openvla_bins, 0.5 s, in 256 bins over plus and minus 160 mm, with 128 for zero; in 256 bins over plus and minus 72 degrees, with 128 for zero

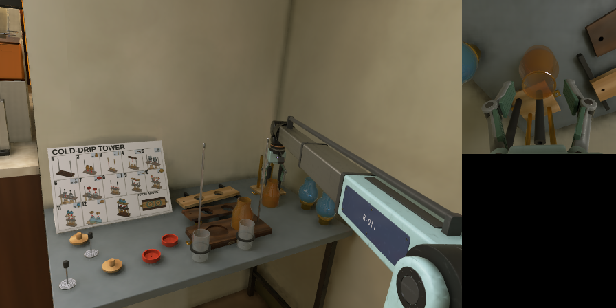R 186 110 1462, -9 95 31, -99 -5 -12, 72. Camera 1433, 9 -95 -32

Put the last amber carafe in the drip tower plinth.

127 135 130 128 128 128 102
